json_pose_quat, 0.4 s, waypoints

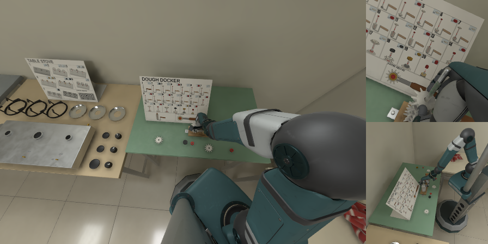R 252 426 111, -20 25 -95, 78 62 0, 18, tips 17 23 107, 17 68 108, 7 45 65. Base. Head 50 62. Camera -18 223 763, 30 36 -88, 76 -65 0
{"arm": {"position": [0.252, 0.426, 0.111], "rotation": [0.149, -0.428, -0.889, -0.071], "gripper": 0.018, "thumb": [0.017, 0.023, 0.107], "index": [0.017, 0.068, 0.108], "middle": [0.007, 0.045, 0.065]}, "base": [0.000, 0.000, 0.000], "head": [0.865, 1.084]}

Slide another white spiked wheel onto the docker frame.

{"arm": {"position": [0.253, 0.425, 0.106], "rotation": [0.149, -0.428, -0.888, -0.072], "gripper": 0.024, "thumb": [0.016, 0.018, 0.107], "index": [0.016, 0.073, 0.108], "middle": [0.007, 0.045, 0.064]}}
